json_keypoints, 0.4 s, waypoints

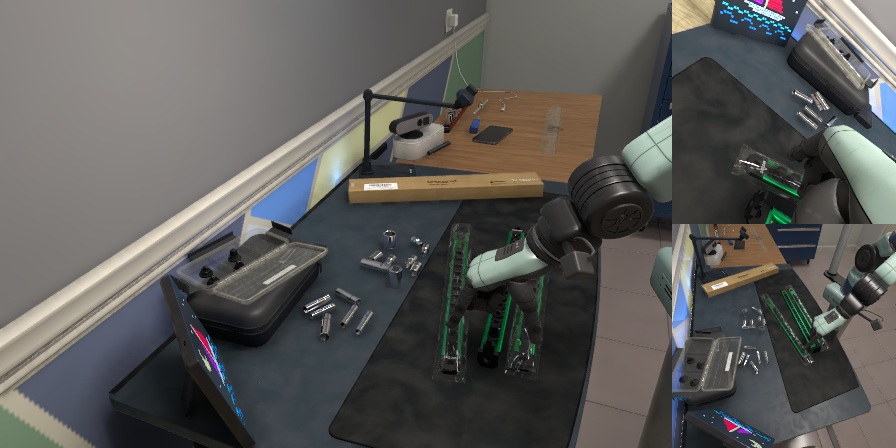R 201 -432 74, 0 0 -100, -22 -98 0, 70, tips 15 -12 123, 15 101 125, 6 44 74, -10 40 66, -21 39 60. Camera 813 -528 561, -87 -16 -47, -15 99 -5
{"arm": {"points": [201.1, -431.7, 193.6, 210.8, -388.0, 73.6, 191.3, -475.4, 73.6], "thumb": [15.0, -12.0, 122.8], "index": [14.9, 101.4, 125.0], "middle": [6.3, 43.7, 74.2], "ring": [-10.0, 39.9, 66.0], "little": [-21.4, 38.8, 59.8]}}

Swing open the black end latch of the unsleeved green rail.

{"arm": {"points": [199.4, -430.3, 195.1, 213.6, -393.6, 74.5, 182.2, -469.4, 75.6], "thumb": [15.1, -6.0, 124.5], "index": [15.0, 100.5, 125.4], "middle": [6.3, 43.7, 74.3], "ring": [-10.0, 40.9, 66.0], "little": [-21.0, 38.9, 59.3]}}
